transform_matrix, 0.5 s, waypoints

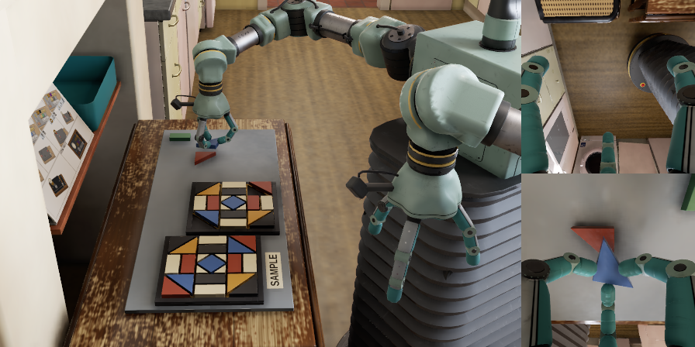R 352 -572 800, 0 0 -100, -86 -52 0, 28, tips 0 -23 132, 19 11 133, -19 11 132. L 465 274 1053, 0 0 -100, 0 -100 0, 142, tips 0 82 147, 71 -41 147, -71 -41 147. Base. Camera 1002 745 1600, -44 -73 -52, -86 51 1
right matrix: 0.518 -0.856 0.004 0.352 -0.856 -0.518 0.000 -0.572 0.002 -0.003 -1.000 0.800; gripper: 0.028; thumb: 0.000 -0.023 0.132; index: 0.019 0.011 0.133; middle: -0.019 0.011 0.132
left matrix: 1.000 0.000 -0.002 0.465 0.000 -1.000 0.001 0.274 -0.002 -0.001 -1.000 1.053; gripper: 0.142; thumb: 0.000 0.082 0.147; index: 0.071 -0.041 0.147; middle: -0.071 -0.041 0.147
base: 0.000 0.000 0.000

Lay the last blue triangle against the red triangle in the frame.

right matrix: -0.172 -0.985 -0.001 0.355 -0.985 0.172 0.003 -0.448 -0.003 0.001 -1.000 0.808; gripper: 0.014; thumb: 0.000 -0.021 0.131; index: 0.014 0.008 0.130; middle: -0.015 0.009 0.130
left matrix: 1.000 0.000 -0.001 0.466 0.000 -1.000 -0.001 0.275 -0.001 0.001 -1.000 1.052
